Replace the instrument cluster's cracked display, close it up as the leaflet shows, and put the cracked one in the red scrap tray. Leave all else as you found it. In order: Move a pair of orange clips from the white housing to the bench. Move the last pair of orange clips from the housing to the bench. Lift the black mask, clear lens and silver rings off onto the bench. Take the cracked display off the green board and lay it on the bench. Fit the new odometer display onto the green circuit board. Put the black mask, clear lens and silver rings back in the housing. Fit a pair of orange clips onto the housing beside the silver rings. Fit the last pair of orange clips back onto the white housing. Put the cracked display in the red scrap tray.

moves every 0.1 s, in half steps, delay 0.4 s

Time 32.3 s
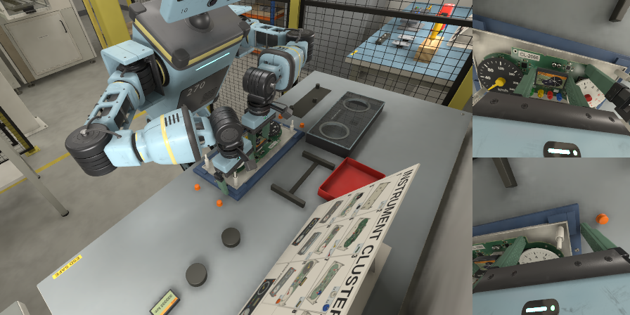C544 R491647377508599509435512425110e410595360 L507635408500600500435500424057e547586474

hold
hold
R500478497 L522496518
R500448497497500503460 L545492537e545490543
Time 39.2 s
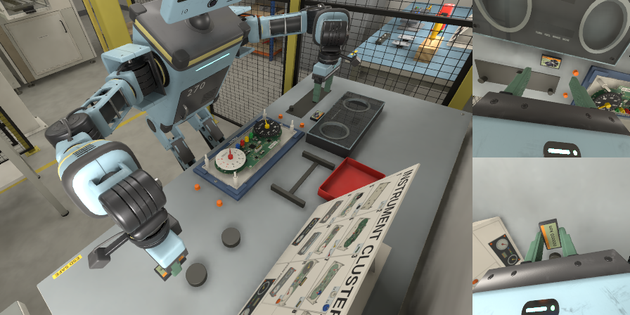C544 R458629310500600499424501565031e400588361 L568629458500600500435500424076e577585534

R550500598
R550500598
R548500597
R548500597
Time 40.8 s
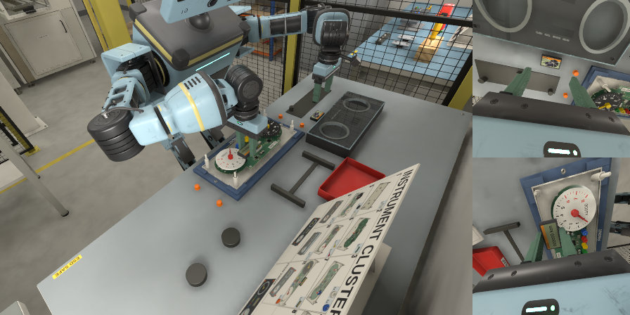C544 R501630393500600500424500565031e433585363 L568629458500600500435500424076e577586534

hold
R500498500
hold
R500502500
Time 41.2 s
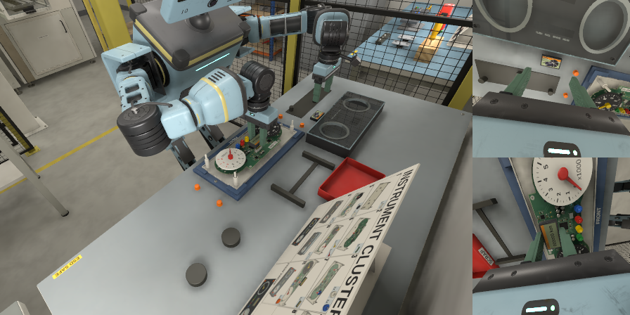C544 R508635407499600500424500565031e443587366 L568629458500600500435500424076e577585534

R499516501
R499530501
R499530501
R499524499
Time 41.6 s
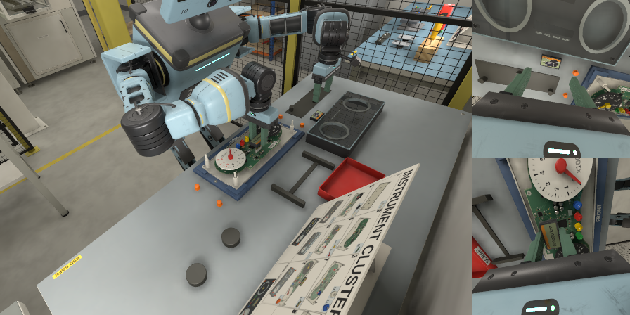C544 R508636407500600500424500565031e443587366 L568629458500600500435500424076e577585534

R499518499
R500516500
hold
hold
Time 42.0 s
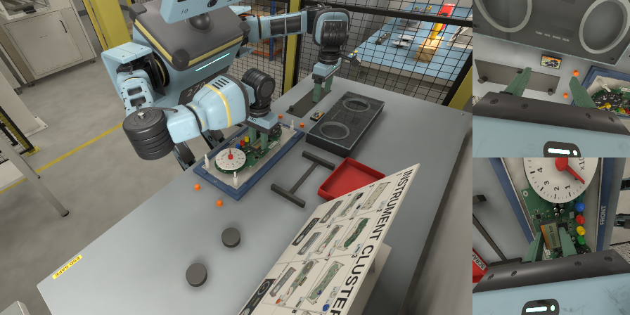C544 R508641407500600500424500565031e442590366 L568629458500600500435500424076e577585534

R499504501
R499500501
R500498500
hold
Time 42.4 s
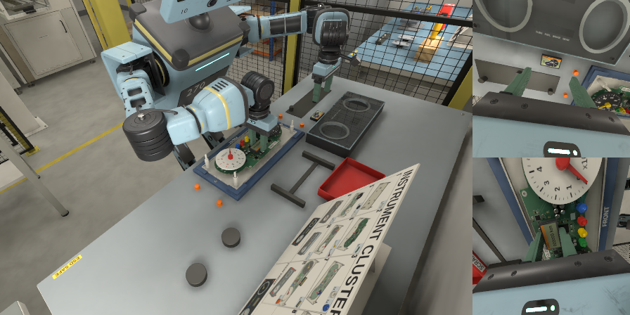C544 R508642407501600500424501565031e442591366 L568629458500600500435500424076e577585534

hold
R499506501
R499512501
R499512501501498501500
hold
R499506501
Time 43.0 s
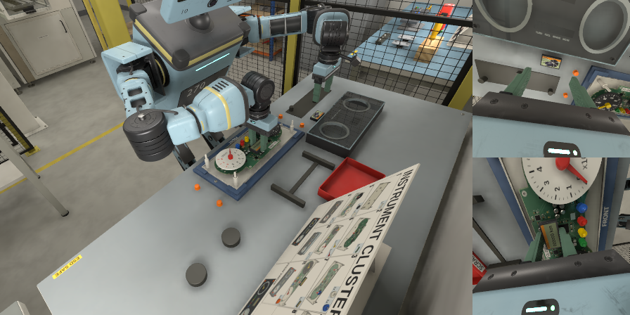C544 R508642407500600500424500565031e442591366 L568629458500600500435500424076e577585534

R499498501
R499496501
hold
hold
R500496500500500500515 L523498505494500503534
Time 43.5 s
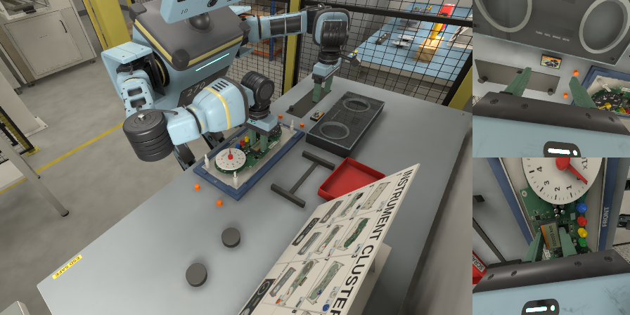C544 R507642407500600500424500565031e442591366 L568629458500600500435500424076e577586534

R500492500 L548494510490500507500
R500470500e503478503 L570492517489500512500
R503448500501498501540 L581492517488500513500
R517438503500486497540 L588490518485500513500
R534444505500476494540 L587490520483502512500
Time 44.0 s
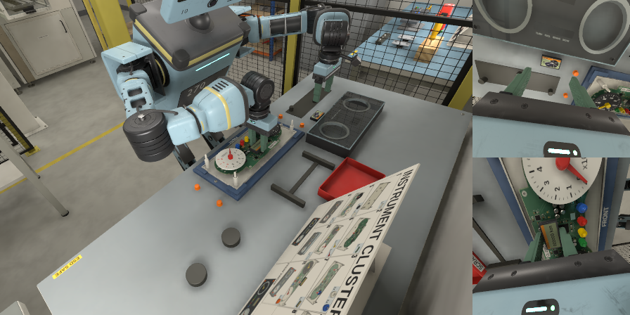C544 R507642407501600500424501565045e442591366 L571628459498600498435497424086e577586537

R544464506501470493535 L588490521483502512500
R548484508501466493500 L588492518486500512500
R548494508500466492500 L584498517486500512500
R550496506501466490500 L577510516487502510500
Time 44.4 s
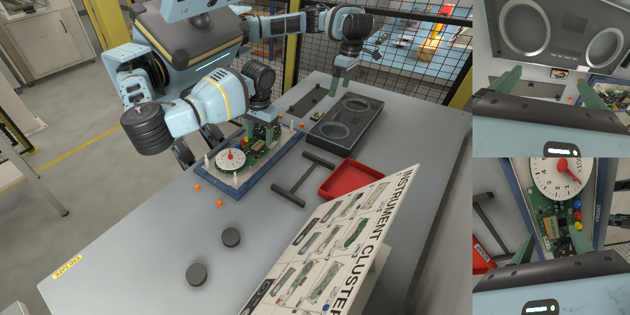C544 R511630408503600500418502557087e445584367 L591626463487598486435481426110e577588543

R548496508501466490500 L551526510490500507500e500506492
R548496508501466490500 L521538501
R547496506500466492500 L506526500
R547496506500466492500 L500510500
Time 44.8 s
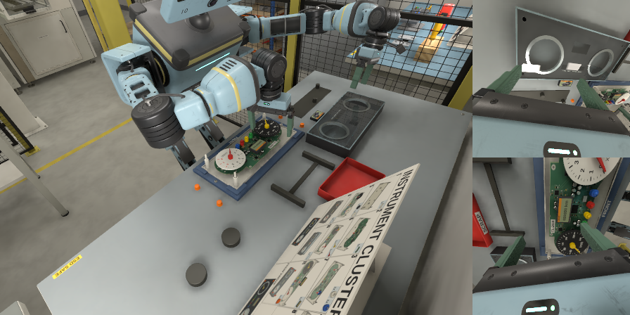C544 R520627409507600502408506538109e451585370 L607625466479595477437469429110e577590541

R548496508501466490500
R548496508501466490500
R548496508501468490500
R547494509501468490500
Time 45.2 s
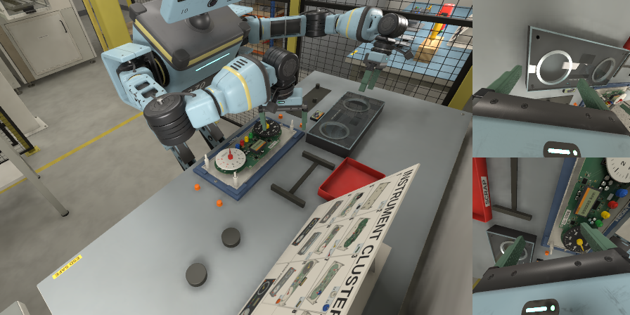C544 R531626410512599505402512513109e457585374 L612631467477594474438465430110e577592541

R547494509500466492500
R547496509500466492500
R548496508501466490500
R548496508501466490500
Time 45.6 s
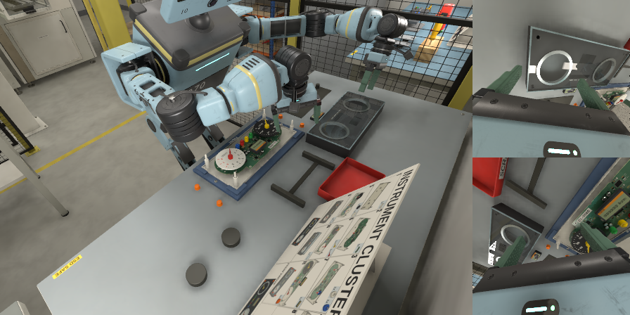C544 R541626412517598510402518488109e462587378 L612631467477594474438466430110e577592541

R547496509501466490500
R547496509501466490500
R545496508498468490500
R547496509498468490500
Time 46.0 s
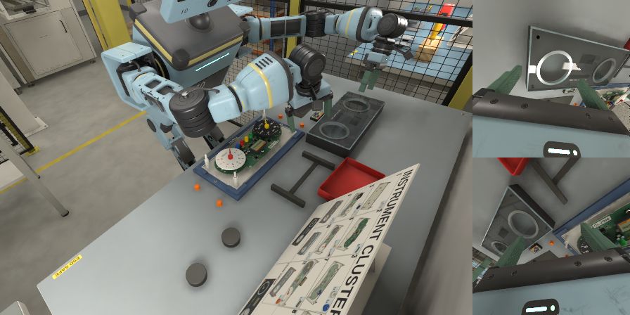C544 R551624414520597515410524464109e469587383 L612631467477594474438466430110e577592541

R548500508501466490500
R545510508501468490500
R534530508500478494500
R521542507499486496500
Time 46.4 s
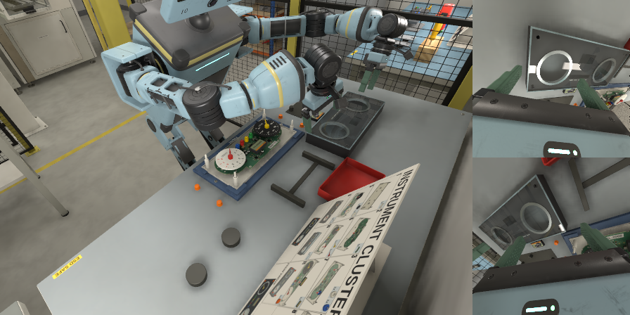C544 R561624416522595521424530443109e476587391 L612631467477594474438466430110e577592541

R509530503
hold
hold
hold
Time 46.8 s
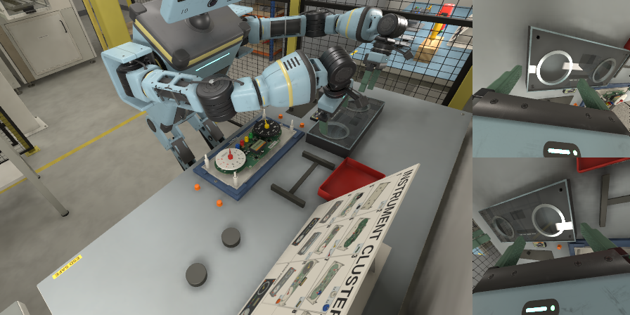C544 R570628418521594526438534429109e482590399 L612631467477594474438466430110e577592541

R501526501 L499526499
R503552503 L496552496
R509558508 L493556490
R514542514 L488540483
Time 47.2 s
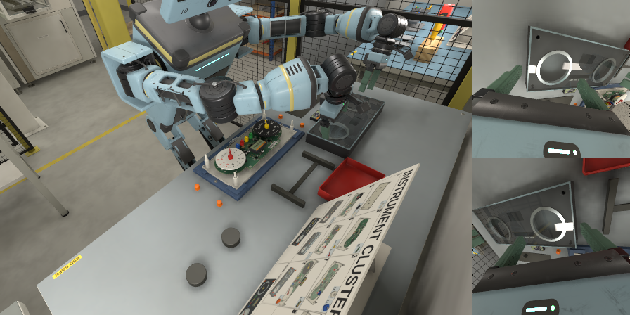C544 R570630418522594526440534428109e482590399 L612631467477594474438466430110e577592541

R516524521 L483520481
R517506519 L483504481
R514480517501500499500 L486480483
R512458517 L486458483
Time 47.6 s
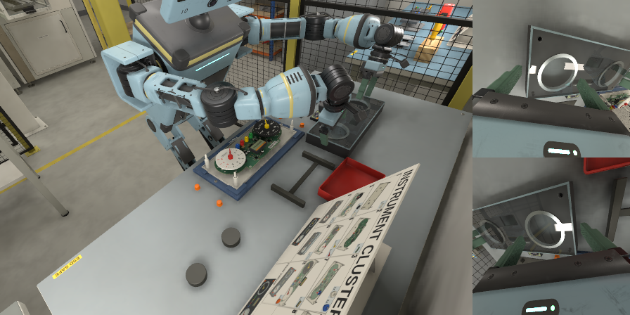C544 R572640419522594526440534428109e483596401 L610641465477594474438465430110e577596541

R509440520 L486440483
R506436520 L484436485
R509434520 L487434485e500472489
R510436518 L487436485e500468489
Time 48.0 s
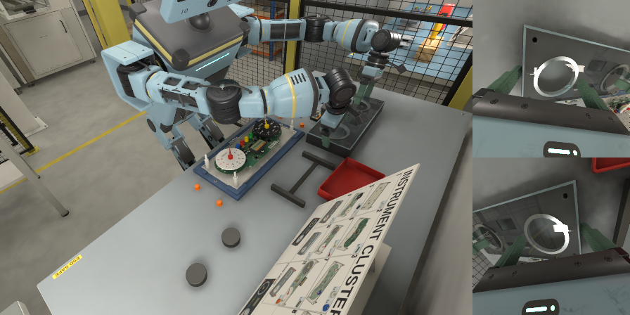C544 R573639420520595524439531428110e485593405 L609640464479595476438468428110e577595541

R509440520 L486440486
R507450518 L484450485
R509468520 L486468483
R510486518 L487486485
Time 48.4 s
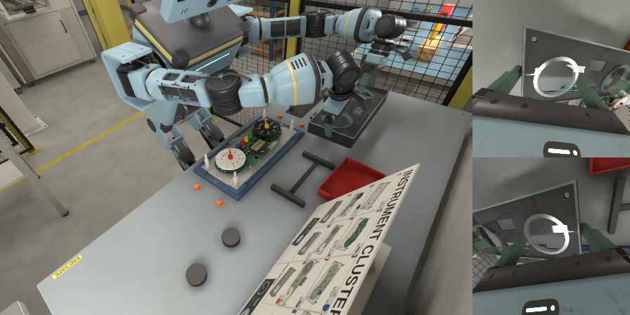C544 R573627420520595523438531428110e486586407 L609627464479595477438469428110e577589539

hold
hold
R488494513 L466494478
R465494505 L443494470
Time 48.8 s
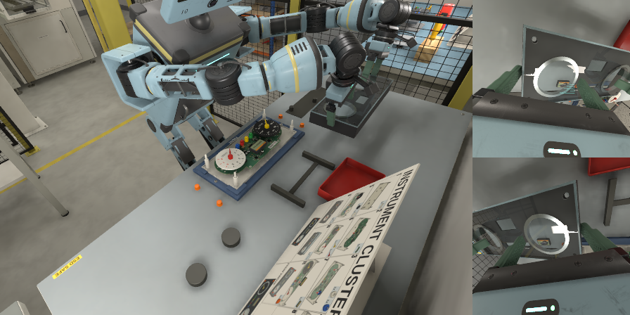C544 R573619420520595523438531427110e486582409 L609619464480595477438469428110e577586538

R452494498 L429494465
R449494498 L427494463
R448494500 L427494466
R448494500 L427494466
